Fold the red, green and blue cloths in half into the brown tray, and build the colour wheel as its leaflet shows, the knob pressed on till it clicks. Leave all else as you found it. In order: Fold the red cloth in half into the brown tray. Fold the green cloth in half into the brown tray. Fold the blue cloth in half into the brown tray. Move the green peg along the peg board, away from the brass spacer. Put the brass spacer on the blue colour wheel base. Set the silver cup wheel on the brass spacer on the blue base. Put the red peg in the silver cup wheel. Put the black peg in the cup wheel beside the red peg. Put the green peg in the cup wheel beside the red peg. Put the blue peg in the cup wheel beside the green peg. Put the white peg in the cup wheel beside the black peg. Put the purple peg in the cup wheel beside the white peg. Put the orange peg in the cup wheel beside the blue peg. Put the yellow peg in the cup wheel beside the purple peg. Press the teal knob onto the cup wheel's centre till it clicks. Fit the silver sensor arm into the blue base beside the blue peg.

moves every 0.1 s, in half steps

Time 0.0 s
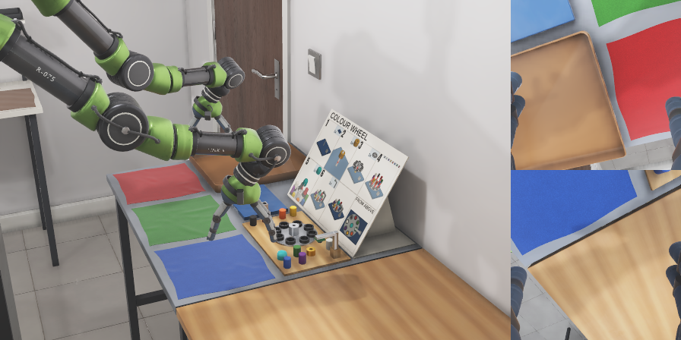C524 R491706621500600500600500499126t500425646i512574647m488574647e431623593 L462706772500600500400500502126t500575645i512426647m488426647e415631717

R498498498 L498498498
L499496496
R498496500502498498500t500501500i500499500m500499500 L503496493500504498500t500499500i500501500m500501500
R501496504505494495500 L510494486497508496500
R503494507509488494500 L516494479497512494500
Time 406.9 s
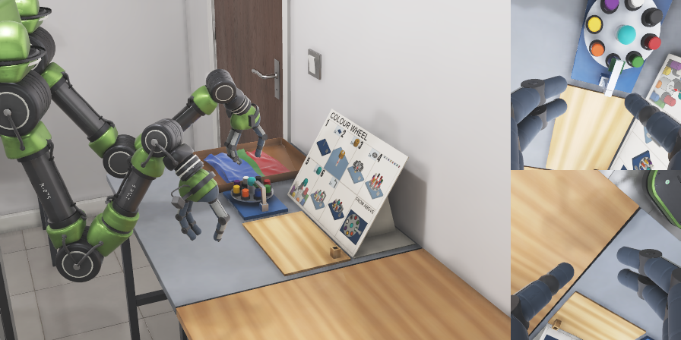C524 R471692598508600502411506544040t500471645i512527646m488528647e399707603 L492699728503600501584497554054t500536645i512465646m488465646e405692714

L415484493502488491500t500504500i500496500m500496500
L407486493502486491500
L402492490502486491500t500504500i500496500m500496500
L400496488502486491500
L400500486502486491500t500503500i500496500m500496500
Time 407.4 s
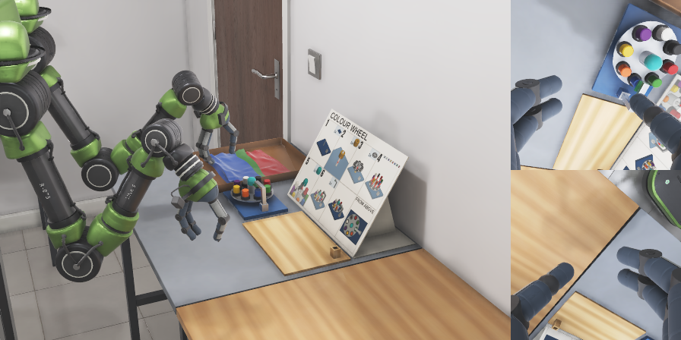C524 R471692598508600502411506544040t500471645i512527646m488528647e399707603 L474697726510599503578490562062t500540645i512461646m488461646e390701711

L402500486502486491500
L406502485503488493500t500503500i500497500m500497500
L416504487501490494500
L428506487501492496500i500498500
L448506491501494496500
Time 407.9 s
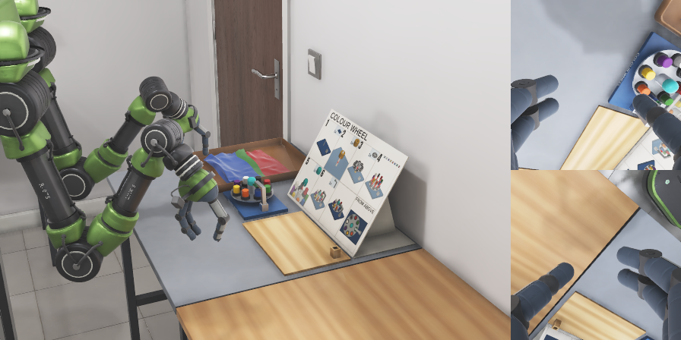C524 R471692598508600502411506544040t500471645i512527646m488528647e399706603 L453698722516599506571484568069t500544645i512458646m488458646e373707709

L466504492502496498500
L483502497
hold
L496498501
hold
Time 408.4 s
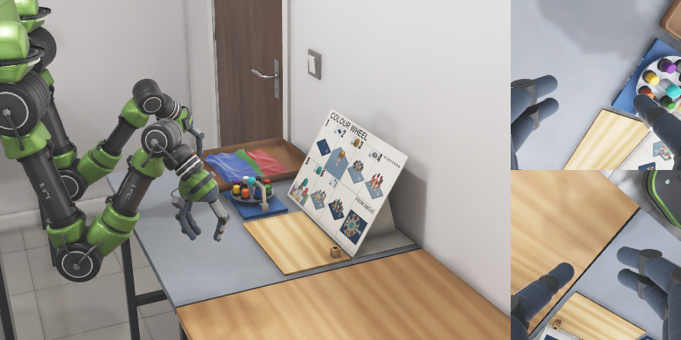C524 R471692598508600502411506544040t500471645i512527646m488528647e399706603 L450698722517598507570483569069t500544645i512457646m488458646e368708709

hold
hold
hold
L498500500
hold
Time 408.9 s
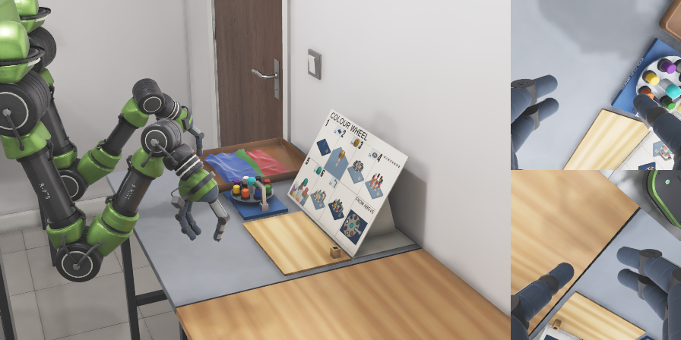C524 R471692598508600502411506544040t500471645i512527646m488528647e399706603 L450698722517598507570483569069t500544645i512457646m488458646e368708709

done
